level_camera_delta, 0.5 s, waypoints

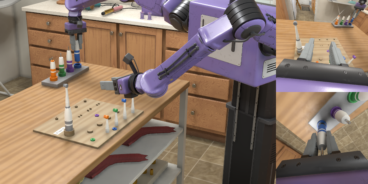R -300 614 2117, 0 100 0, -85 0 -53, 25. L -96 540 1420, -70 25 67, 69 1 72, 42. Base. Camera 742, 0 37 93, 100 0 0

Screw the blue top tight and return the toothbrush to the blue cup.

R500516500500500500491 L500500500 B500500500
